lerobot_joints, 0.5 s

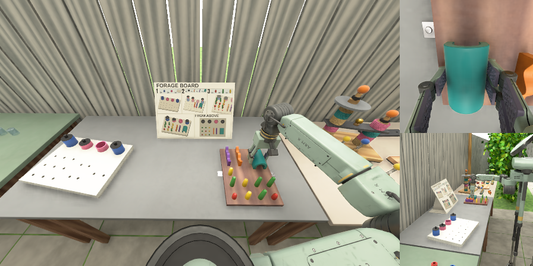R joints 87 94 -86 107 -85 93 -160, 630 -267 38, 0 0 -100, 1 100 0, 56. Torso joints 617. Base. Head 0 42. Camera 239 0 553, 74 0 -67, 0 -100 0
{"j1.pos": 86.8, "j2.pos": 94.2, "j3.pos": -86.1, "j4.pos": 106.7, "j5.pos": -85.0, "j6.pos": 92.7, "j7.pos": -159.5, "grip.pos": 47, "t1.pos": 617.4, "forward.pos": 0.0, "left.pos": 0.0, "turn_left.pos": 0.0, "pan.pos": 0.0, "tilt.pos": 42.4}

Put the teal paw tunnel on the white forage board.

{"j1.pos": 86.6, "j2.pos": 96.2, "j3.pos": -83.6, "j4.pos": 106.2, "j5.pos": -82.5, "j6.pos": 94.6, "j7.pos": -159.4, "grip.pos": 39, "t1.pos": 617.5, "forward.pos": 0.1, "left.pos": 0.1, "turn_left.pos": 0.0, "pan.pos": 0.1, "tilt.pos": 42.4}
